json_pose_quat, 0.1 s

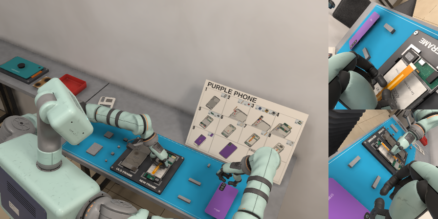R 508 -360 119, 0 0 -100, -13 99 0, 1, tips 15 29 91, 15 50 92, 6 36 62. L 468 -89 23, 0 0 -100, -18 98 0, 1, tips 14 -28 90, 16 -46 91, 5 -37 54. Base. Camera -193 -598 1053, 60 46 -66, 63 -77 4
{"right": {"position": [0.508, -0.360, 0.119], "rotation": [0.002, 0.066, -0.998, 0.001], "gripper": 0.001, "thumb": [0.015, 0.029, 0.091], "index": [0.015, 0.050, 0.092], "middle": [0.006, 0.036, 0.062]}, "left": {"position": [0.468, -0.089, 0.023], "rotation": [0.002, 0.092, -0.996, -0.001], "gripper": 0.001, "thumb": [0.014, -0.028, 0.090], "index": [0.016, -0.046, 0.091], "middle": [0.005, -0.037, 0.054]}, "base": [0.000, 0.000, 0.000]}

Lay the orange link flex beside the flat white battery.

{"right": {"thumb": [0.014, 0.029, 0.091], "middle": [0.006, 0.037, 0.062]}, "left": {"position": [0.469, -0.089, 0.019], "rotation": [-0.002, 0.105, -0.994, 0.000], "gripper": 0.000, "thumb": [0.015, -0.031, 0.089], "index": [0.016, -0.044, 0.090], "middle": [0.005, -0.037, 0.055]}}
